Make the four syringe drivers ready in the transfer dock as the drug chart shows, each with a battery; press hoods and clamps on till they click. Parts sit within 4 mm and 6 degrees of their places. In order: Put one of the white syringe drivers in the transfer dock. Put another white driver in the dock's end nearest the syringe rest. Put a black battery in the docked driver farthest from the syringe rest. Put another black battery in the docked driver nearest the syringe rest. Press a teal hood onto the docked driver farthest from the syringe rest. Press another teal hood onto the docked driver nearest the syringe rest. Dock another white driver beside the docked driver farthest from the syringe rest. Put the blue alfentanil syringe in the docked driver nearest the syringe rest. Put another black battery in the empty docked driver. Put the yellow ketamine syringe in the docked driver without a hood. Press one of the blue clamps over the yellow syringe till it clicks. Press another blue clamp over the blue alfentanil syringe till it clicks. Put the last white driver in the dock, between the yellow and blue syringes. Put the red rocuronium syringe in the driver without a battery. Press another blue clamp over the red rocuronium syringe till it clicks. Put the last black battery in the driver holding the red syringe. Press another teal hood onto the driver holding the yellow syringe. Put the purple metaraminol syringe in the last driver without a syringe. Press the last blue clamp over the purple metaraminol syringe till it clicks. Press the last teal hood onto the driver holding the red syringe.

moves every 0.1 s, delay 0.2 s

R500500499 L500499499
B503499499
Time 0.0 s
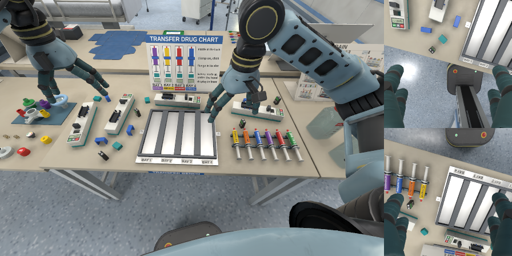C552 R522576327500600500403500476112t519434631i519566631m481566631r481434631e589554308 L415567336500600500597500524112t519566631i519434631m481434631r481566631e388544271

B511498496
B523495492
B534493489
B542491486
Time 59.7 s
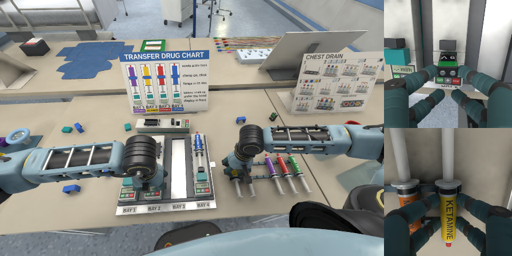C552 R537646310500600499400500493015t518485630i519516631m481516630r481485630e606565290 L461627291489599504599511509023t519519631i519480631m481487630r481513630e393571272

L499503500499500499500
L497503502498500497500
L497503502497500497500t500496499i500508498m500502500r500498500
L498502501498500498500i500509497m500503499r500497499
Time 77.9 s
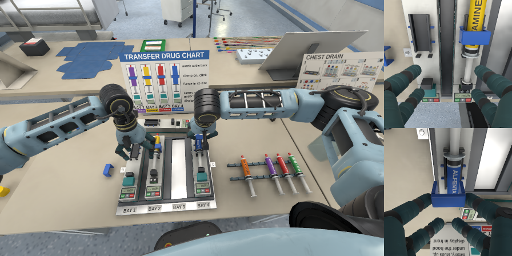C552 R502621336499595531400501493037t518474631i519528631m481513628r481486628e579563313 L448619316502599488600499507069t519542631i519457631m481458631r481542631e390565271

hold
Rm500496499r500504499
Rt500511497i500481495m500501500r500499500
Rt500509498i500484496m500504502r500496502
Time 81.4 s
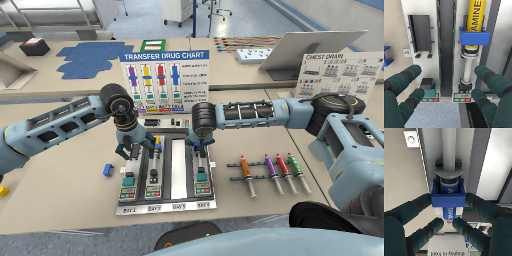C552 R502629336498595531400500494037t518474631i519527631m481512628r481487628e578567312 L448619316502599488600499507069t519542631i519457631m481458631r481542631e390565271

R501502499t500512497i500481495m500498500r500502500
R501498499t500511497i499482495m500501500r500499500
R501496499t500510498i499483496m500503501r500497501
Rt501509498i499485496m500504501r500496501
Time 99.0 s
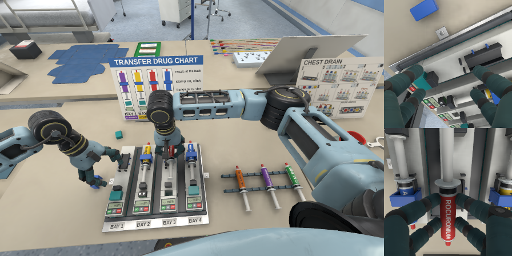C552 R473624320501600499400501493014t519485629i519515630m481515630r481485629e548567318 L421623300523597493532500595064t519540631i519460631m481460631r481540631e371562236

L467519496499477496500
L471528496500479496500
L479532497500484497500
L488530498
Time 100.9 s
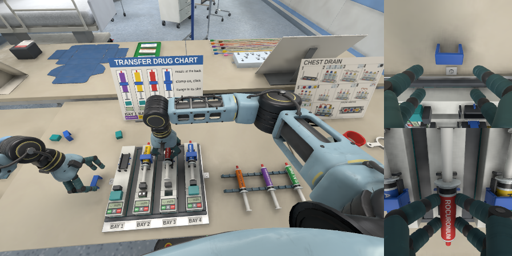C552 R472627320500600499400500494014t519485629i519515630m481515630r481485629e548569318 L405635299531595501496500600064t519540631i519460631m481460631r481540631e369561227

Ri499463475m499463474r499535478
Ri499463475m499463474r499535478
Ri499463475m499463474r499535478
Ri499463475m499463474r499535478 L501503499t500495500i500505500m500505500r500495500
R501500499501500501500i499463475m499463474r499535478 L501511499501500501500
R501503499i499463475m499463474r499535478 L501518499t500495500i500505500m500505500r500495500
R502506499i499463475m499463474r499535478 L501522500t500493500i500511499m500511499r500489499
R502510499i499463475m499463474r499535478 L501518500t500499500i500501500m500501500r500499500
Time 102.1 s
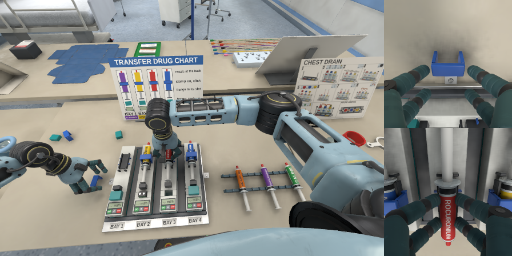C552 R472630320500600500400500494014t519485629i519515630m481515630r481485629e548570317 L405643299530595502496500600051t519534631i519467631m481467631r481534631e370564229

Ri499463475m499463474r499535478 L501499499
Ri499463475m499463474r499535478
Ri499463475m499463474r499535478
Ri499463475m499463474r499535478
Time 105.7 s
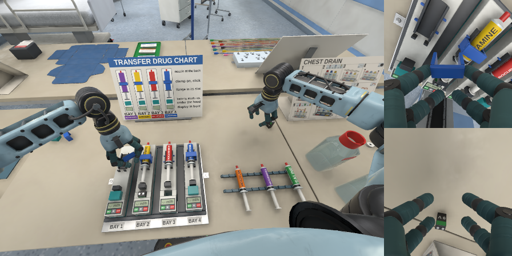C552 R578626366511599505452501588036t519474631i519526631m481527631r481473631e604559294 L447616309516595474585500552037t519526631i519473632m481488628r481513628e386566267

R551513521502511498500 L541496508501525500500
R535519514 L541496508501525500500
R519518507 L542501509501524500500
R508513503 L541509508500521500500
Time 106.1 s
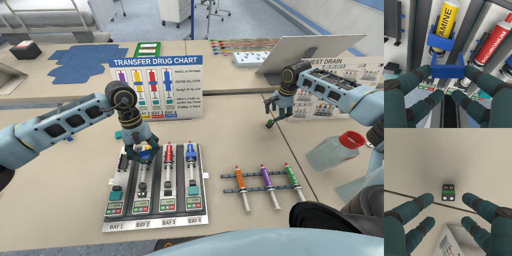C552 R594629372513599504465500594036t519474631i519526631m481527631r481473631e602560296 L458616312509595471595500531037t519526631i519473632m481488628r481513628e397566277

L534517507500515500500
L523522504501509500500
R498500499500500499500 L511521501
hold
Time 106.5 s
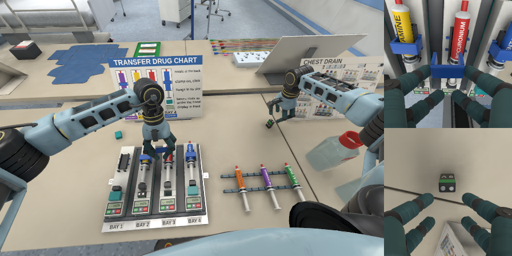C552 R597633374514599505467500594036t519474631i519526631m481527631r481473631e601561297 L470618314503595469600500510037t519526631i519473632m481488628r481513628e409567284

hold
hold
hold
hold
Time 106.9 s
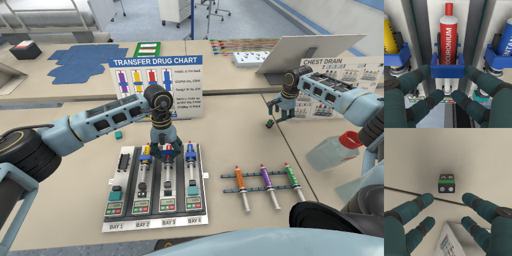C552 R597633374515599505467500594036t519474631i519526631m481527631r481473631e601562297 L472623315502595470600500508037t519526631i519473632m481488628r481513628e410568284

hold
R499498498 L499500499
R498498498 L498500499
R498498498
L498500498
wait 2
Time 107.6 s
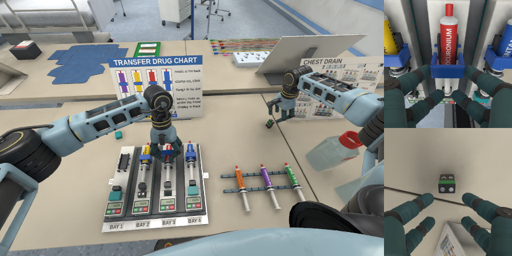C552 R597633374515599505467500594036t519474631i519526631m481527631r481473631e601562297 L472623315502596470600500508037t519526631i519473632m481488628r481513628e410568284

hold
R499506498 L499500498500501500500
R499513497 L499501498
R499519497 L500504498
R499519498 L500507498
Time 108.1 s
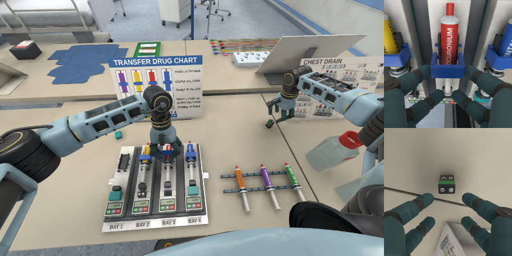C552 R597635374514599505467500594036t519474631i519526631m481527631r481473631e601562297 L471623314502596470600500507037t519526631i519473632m481488628r481513628e410568284

R500514498 L500509498
L499509498
L499508498
R499500499 L499507498
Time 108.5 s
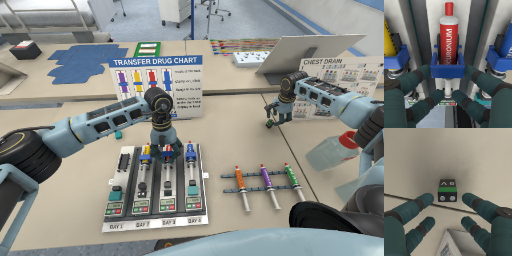C552 R597640373515599505467500594036t519474631i519526631m481527631r481473631e600564297 L472625314502595470600500507037t519526631i519473632m481488628r481513628e410569283

L499505499
hold
hold
hold
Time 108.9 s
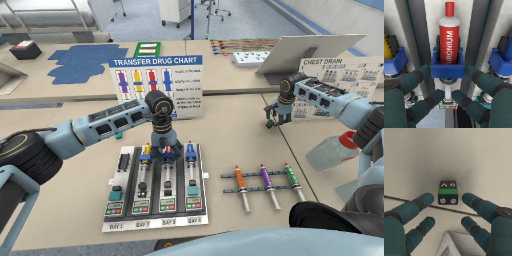C552 R597640373515599505467500594036t519474631i519526631m481527631r481473631e600564298 L471627314502595470600500507037t519526631i519473632m481488628r481513628e410570283

hold
Rt500505500i500494500m500495500r500505500 L500503499
L500506499
Rt500505500 L500507499
Rt500505500i500495500m500495500r500505500 L499505499
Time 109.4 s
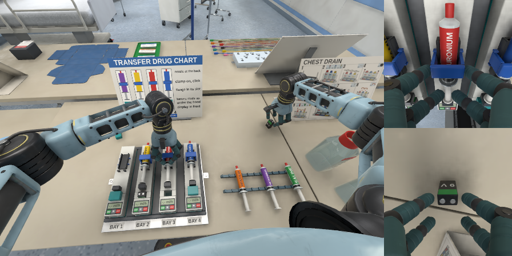C552 R597640373515599505467500594030t519477631i519523631m481524631r481476631e600564298 L472628314502595470600500507037t519526631i519473632m481488628r481513628e410570283

Rm500496500r500505500 L499504499
Rt500504499i500493498m500494499r500506499
R499499499t500513495i500479492m500482493r500518493 L499500499
Rt500520491i500469484m500472486r500527486 L499497499
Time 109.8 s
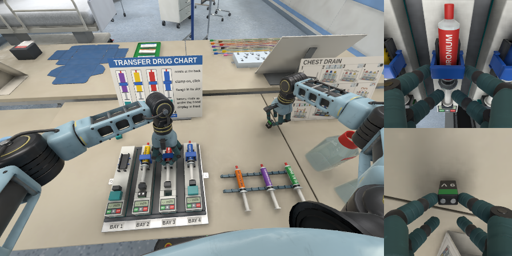C552 R597640374514599505467500594024t519481631i519520632m481519631r481482631e599564298 L472629315502596471600500507037t518526631i519473632m481488628r481513628e410571284

Rt500516493i500474487m500480490r500520490 L499496499
Rt500515495i500476490m500492497r500508497
Rt500512496i500480492m500497499r500503499
Rt500511497i500482494m500499500r500501500
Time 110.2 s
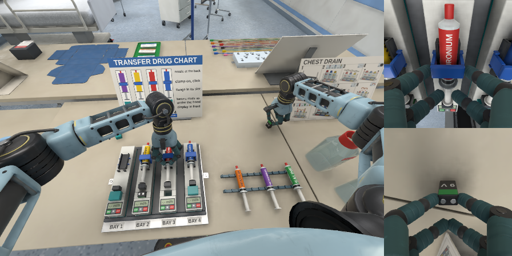C552 R597640373515599505467500594020t519482630i519518631m481506626r481494626e599564297 L472629314502595470600500507037t518526631i519473632m481488628r481513628e410570283

Rt500509498i500485495m500500501r500500501 L499498498500501500500
Rt500508498i500486496m500502501r500498501
Rt500507498i500488496m500503501r500497501
Rt500506498i500491497m500505502r500495502
R499497499t500504499i500493498m500507502r500493502 L500498499t500493498i500512497
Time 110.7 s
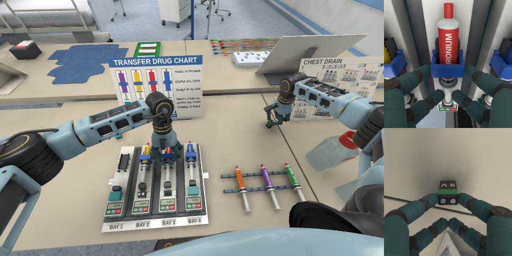C553 R597640373515599505467500594021t519481631i519519631m481508627r481492627e600564297 L471629314502595470600500506037t519526631i519473632m481488628r481513628e410570283

R499489498t500503499i500494498m500507502r500493502 Lt500498499i500504499
R498479498501499500500i500494499m500505502 Lt500501500i500499500m500499500r500501500
R496464495501495501500t500504499i500492498m500501501r500499501 Lt500503500i500497500m500497500r500503500
R492454492500490501500t500507498i500488496m500495499r500505499 L499496499t500505500i500495500m500494500r500506500
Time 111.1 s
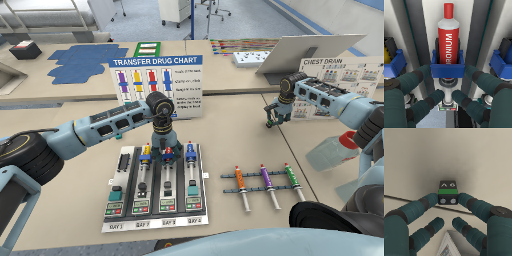C553 R597638373515599505466500594022t519481631i519519631m481515629r481485629e600563297 L472628314502595470600500506039t519527631i519472632m481487628r481513628e410570283

R486452487500484501500t500508497i500486495m500493497r500507498 L499490499t500508500i500493499m500485502r500514502
R480457484500479501500i500487496m500495498r500505498 L498483500t500504500i500496500m500485503r500515503
R477466482500476501500t500507498i500489496m500499499r500501499 L495474505t500501500i500500499m500487502r500513503
R476475481500475501500t500505499i500491497m500502501r500498501 L490468513i500502500m500492501
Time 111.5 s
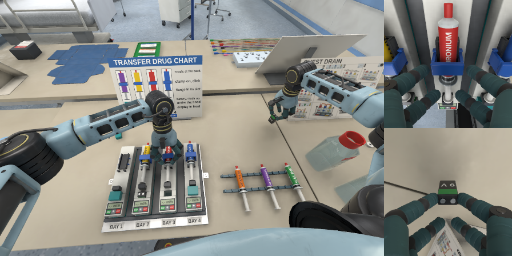C552 R593625371513599508454499589021t519481631i519519631m481510628r481490628e605559292 L471626314502595470600500506052t519534631i519466631m481476630r481523629e410569284

R476483481499474501500m500503501r500497501 L481469526r500504501
R476488481499474501500 L474476539
R476492481499474502500i500492498m500502501 L471486544r500502500
R476494481499474502500m500502501r500498501 L471494542m500499500
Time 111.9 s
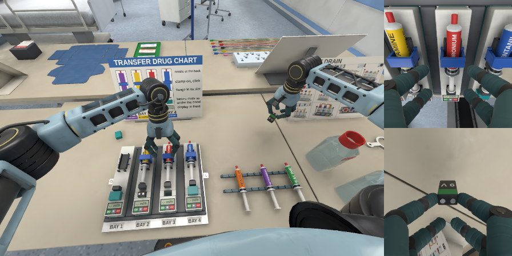C552 R586619366509599511432498573022t519481631i519519631m481512629r481488629e608556288 L467617321502595470600500506049t519533631i519467631m481469631r481531631e410565285

R476497481499474502500 L478503532r500501500
R476498480499474501500 L485510519
R475499480499474501500t500504499 L492511509
R476499481499474501500i500493498m500501500r500499500
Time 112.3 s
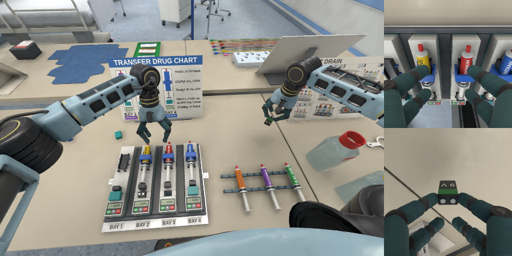C552 R579617360505599512415498552022t519481631i519519632m481514630r481487630e610556284 L460617332502595469600500506049t519533631i519468631m481468631r481532631e414563287

R476499481499474501500m500502500r500498500
R476499481499474502500t500503499i500494498
R476498481499474502500
R476498481499474501500t500505499i500492497m500499500r500501500
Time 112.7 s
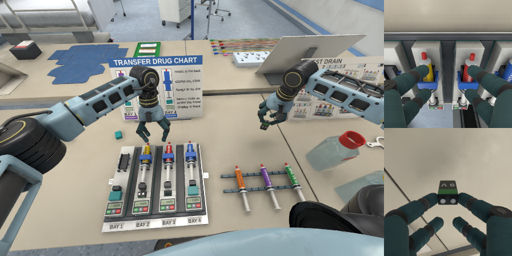C552 R572617354501599512404497527022t519481631i519519632m481515630r481485630e612555283 L459619333502595470600500506049t519533631i519468631m481468631r481532631e414563287

R476499482499474501500t500507498i500489496m500496499r500504499
R475499482499474501500t500508497i500488495m500494498r500506498
R475499481499474501500i500488496
R475499481498475501500t500507498i500490497m500498500r500502500
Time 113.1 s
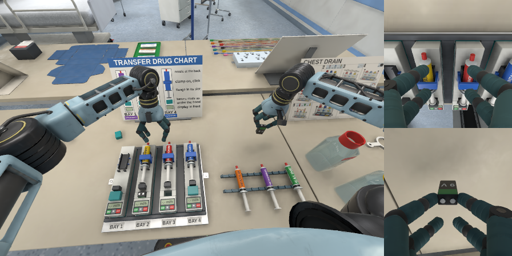C552 R565617349496599511400496500022t519481631i519519631m481513629r481488629e612555282 L459619333502595470600500506049t519533631i519468631m481468631r481532631e414563287

R476499481498475500500t500506498m500501500r500499500
R476499481498474500500t500506499
R476499482499474500500t500505499i500490497m500502501e498499506
R476499482499474501500r500498501e497499506
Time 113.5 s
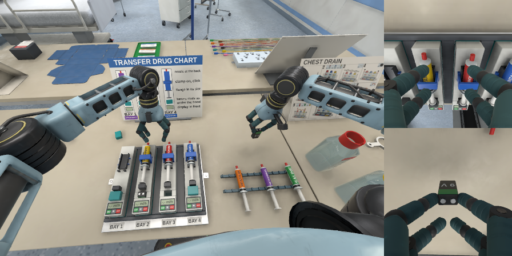C552 R557617344493599508404496473022t519481631i519519631m481511628r481489629e612555282 L459619333502595470600500506049t519533631i519468631m481468631r481532631e414563287

R476499482499474501500i500491497e496500507
R476499481499474500500m500501500e495501509
R475499481499474500500i500492498
R475499481499474500500t500504499i500493498m500502500r500498500
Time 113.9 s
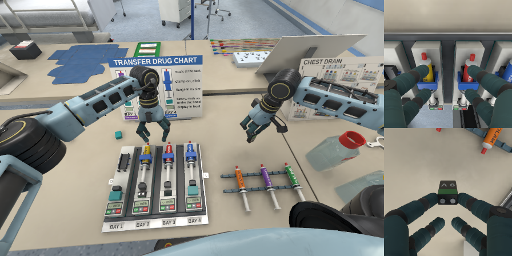C552 R549617338491600504417495445022t519481631i519519631m481513629r481487629e611555284 L459619333502595470600500506049t519533631i519468631m481468631r481532631e414563287

R475498482498474500500m500502501
R476499482498474500500i500493498
R475499481498474500500t500505499i500492498m500500501r500501500
R477499482499476500500t500506498i500491497m500498499
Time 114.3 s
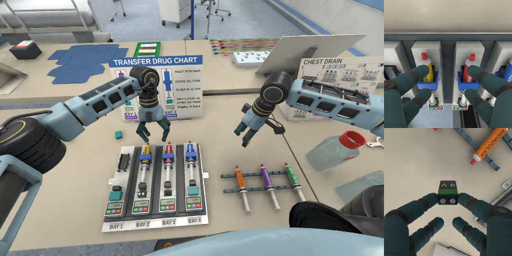C552 R543617333491600501433494426022t519481631i519519631m481514630r481486629e609556287 L459619333501595470600500506049t519533631i519468631m481468631r481532631e415563287

R482499486499482500500
Rt500505498m500499499
Rt500504499i500492498m500501500r500499500
hold
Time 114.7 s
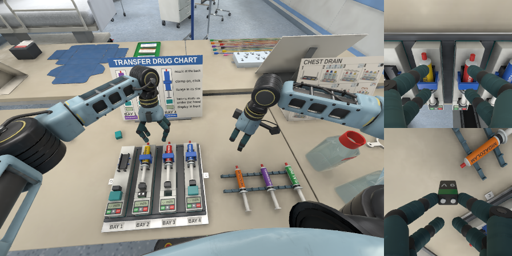C552 R537617328491600498450493414022t519481631i519519631m481513629r481487629e607557290 L459619333502595470600500506049t519533631i519468631m481468631r481532631e415563287

Rt500506499i500491497m500499500r500501500
Ri500490497
R498499498500499500500t500506498
R492499494500492499500i500491497m500501500r500500499
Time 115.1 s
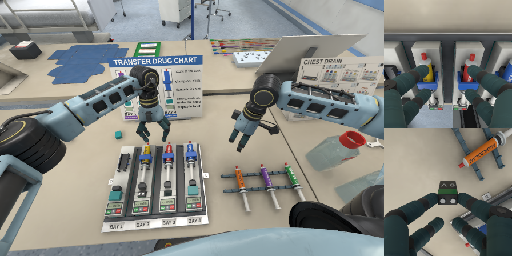C552 R537617328491600497451493413022t519481632i519519631m481513629r481487629e607557290 L459619333502595470600500506049t519533631i519468631m481468631r481532631e415563287

R485499489500485499500t500504499i500493498m500502501r500498501
R479499485500479499500t500503499i500494498m500504501r500497501
R476499482499476499500m500502501
R476499481499474499500t500504499
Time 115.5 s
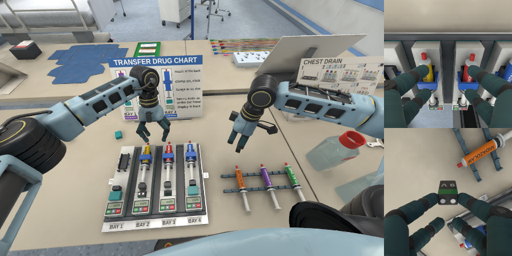C552 R533617326492600496461493408022t519481631i519519631m481514630r481487630e605557292 L459619333501595470600500506049t519533631i519468631m481468631r481532631e414563287

R476499481499474499500i500493498
R476499481499474499500t500506498i500492497m500498499r500501499
R475499481499474499500
R475499481500474499500e480503519
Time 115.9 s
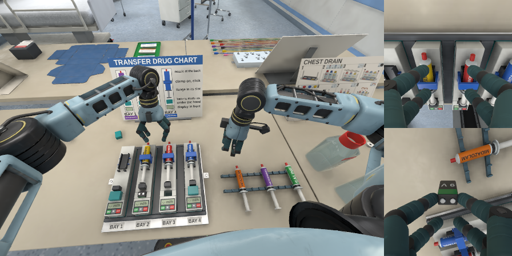C552 R526617320495600493487493401022t519481631i519519631m481515630r481485630e601559297 L459619333501595470600500506049t519533631i519468631m481468631r481532631e415563287

R475499482500474499500i500490497m500498499r500502499e480501519
R475499482500474499500t500507498i500488496m500496499r500504499
R475499481499474499500t500508498i500486496m500495499r500505499
R475499481499474499500m500496499
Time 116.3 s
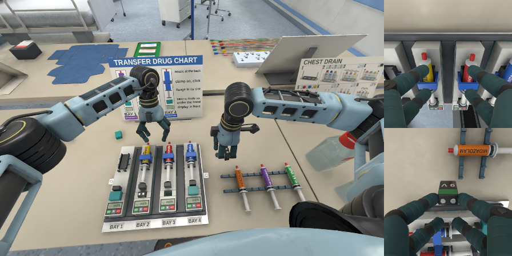C552 R519617315498600492515492401022t519481631i519519631m481513629r481487629e595560303 L459619333501595470600500506049t519533631i519468631m481468631r481532631e415563287

R475499481500474499500i500487496m500498499r500502499
R475499481500475499500t500506498i500490497m500502500r500498500
R475499481500475499500t500505498i500492497m500504501r500496501
R476499481500475499500t500504499i500494498m500506502r500494502
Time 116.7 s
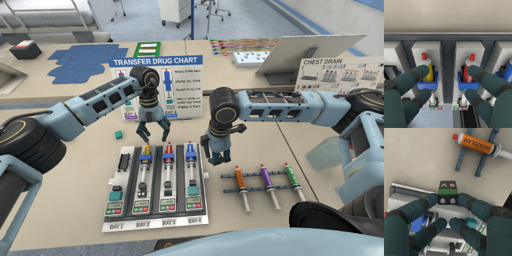C552 R511617309502600492544492411022t519481631i519519631m481510628r481490628e587561309 L459619333501595470600500506049t519533631i519468631m481468631r481532631e415563287

R476499481500474499500t500503499m500505502r500495502
R476499481500474499500t500505499i500491498m500501501r500499501
R476499481500474499500t500507498i500489497m500497499r500503499
R475499481500474499500i500488496r500504498
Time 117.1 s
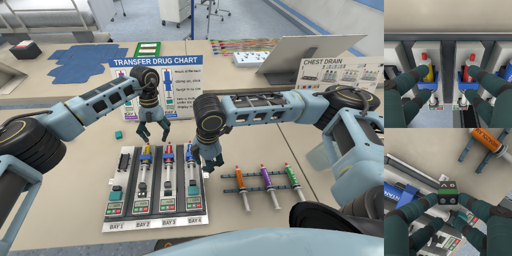C552 R504617303506600493566491426022t519481631i519519631m481514630r481486630e578562313 L459619333502595470600500506049t519533631i519468631m481468631r481532631e415563287

R475499481501474499500i500489496r500503499
R475499481501474499500t500506498i500491497m500501500r500500501
R476499481501474499500t500505499i500492498r500498501
R476500481501475499500i500493498m500503501
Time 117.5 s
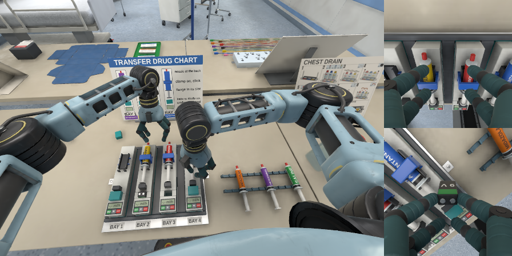C552 R497617299508600495582490444022t519481631i519519631m481511629r481489629e567563317 L459619333502595470600500506049t519533631i519468631m481468631r481532631e415563287

R476500481501475499500t500504499r500497500
R475500480501474500500i500493498m500502501e464495504
R473499478501474500500i500494498m500502501r500498501e461496502
R469499475501474500500
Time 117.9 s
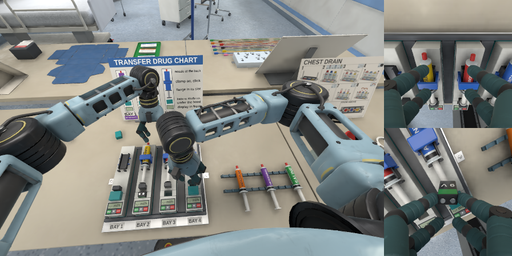C552 R490617293511599498594489468022t519481631i519519632m481514629r481486629e556563318 L459619333502595470600500506049t519533631i519468631m481468631r481532631e415563287

R466500473501475499500i500493498m500500499r500501500
R463506471501478500500r500501500
R464513472501482500500m500499500
R472520478501487500500
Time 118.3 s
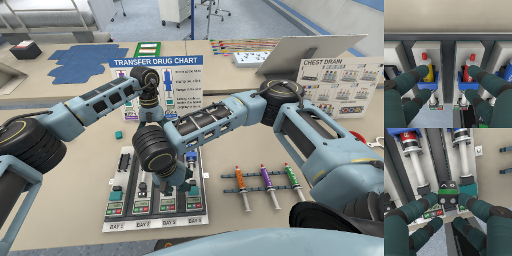C552 R480617286512599502599488494022t519481631i519519632m481514629r481486630e542563318 L459619333502595470600500506049t519533631i519468631m481468631r481532631e415563287

R483522486t500505498i500492497m500499500
R493518493
R498510497500499501500t500504499i500492498m500501500
Rt500505499m500499500
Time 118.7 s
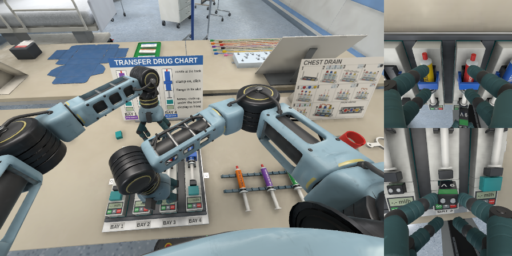C552 R473624281512599504599488505022t519481631i519519631m481514629r481486630e533565316 L460619333502595470600500506049t519533631i519468631m481468631r481532631e415563287

Rt500507498i500489496m500497499r500504498
hold
Rt500506498i500490496m500498499r500502499
Ri500491497m500501500r500499500
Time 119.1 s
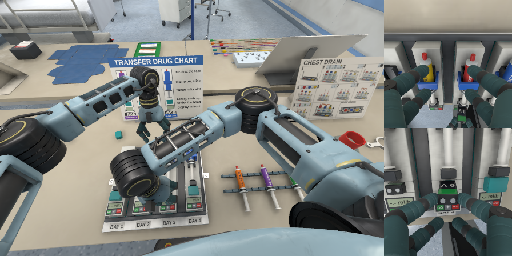C552 R473625280511599504599488505022t519481631i519519631m481512629r481488629e533566316 L459619333502595470600500506049t519533631i519468631m481468631r481532631e415563287

Rt500505499
R501500500 L501499499
R502500500t500506498i500490497m500500501r500501500 L502499499
Rm500499500
Rr500501500
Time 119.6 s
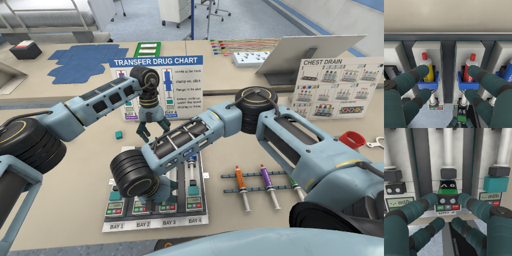C552 R473625281511599504599488505022t519481631i519519631m481513629r481488629e533566316 L460619333502595470600500506049t519533631i519468631m481468631r481532631e415563287

R501500499
hold
hold
R501503497502499500500i500491497m500501500r500499500
R501505496503498499500
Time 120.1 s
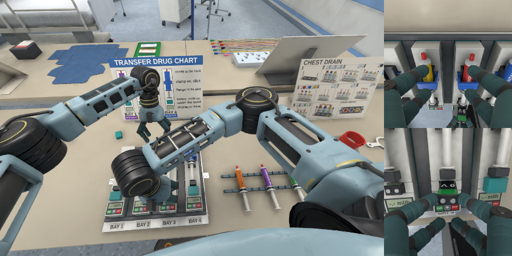C552 R473625281511599504599489505022t519481631i519519631m481512629r481489629e533566316 L460619333502595470600500506049t519533631i519468631m481468631r481532631e415563287

R501505496
R501503497502498499500
R501503498t500507498i500488496m500498499r500502499
R501503499m500497499r500503499
